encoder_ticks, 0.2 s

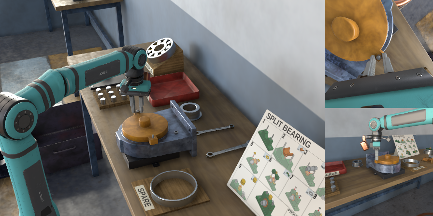R joints -20 -8 106 0 82 -25, 544 171 131, 0 0 -100, -70 71 0, 21. Camera -222 -1222 1054, 46 73 -50, 83 -56 -5
1825,1956,3251,2047,2985,1765,21

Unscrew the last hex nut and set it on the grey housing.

1825,1956,3251,2048,2986,2186,21
